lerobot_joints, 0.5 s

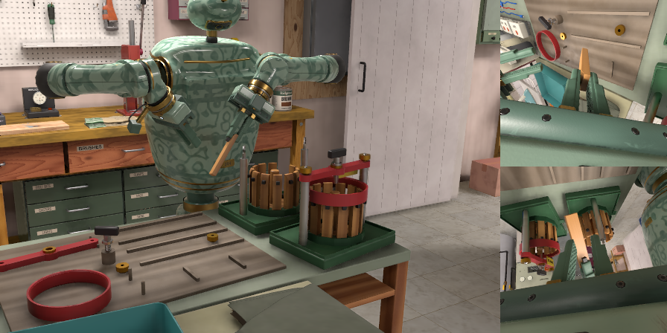R joints 113 77 -100 102 -78 97 80, 427 -316 283, -5 64 -77, -100 -6 2, 22. L joints 103 2 -87 87 112 -63 81, 439 -195 281, 4 -63 -78, 38 73 -57, 11. Torso joints 319. Base. Camera 1511 -1031 570, -74 62 -26, 64 77 1
{"right_j1.pos": 113.0, "right_j2.pos": 77.2, "right_j3.pos": -99.7, "right_j4.pos": 101.5, "right_j5.pos": -77.6, "right_j6.pos": 97.2, "right_j7.pos": 80.3, "right_grip.pos": 20, "left_j1.pos": 102.6, "left_j2.pos": 1.6, "left_j3.pos": -87.4, "left_j4.pos": 87.1, "left_j5.pos": 112.3, "left_j6.pos": -62.9, "left_j7.pos": 80.8, "left_grip.pos": 10, "t1.pos": 319.0, "forward.pos": 0.0, "left.pos": 0.0, "turn_left.pos": 0.0}

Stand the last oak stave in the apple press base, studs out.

{"right_j1.pos": 111.1, "right_j2.pos": 79.9, "right_j3.pos": -102.9, "right_j4.pos": 93.0, "right_j5.pos": -92.9, "right_j6.pos": 104.3, "right_j7.pos": 75.1, "right_grip.pos": 20, "left_j1.pos": 104.9, "left_j2.pos": 11.6, "left_j3.pos": -82.8, "left_j4.pos": 96.7, "left_j5.pos": 124.5, "left_j6.pos": -89.0, "left_j7.pos": 34.5, "left_grip.pos": 0, "t1.pos": 319.0, "forward.pos": 0.0, "left.pos": -0.1, "turn_left.pos": 0.0}
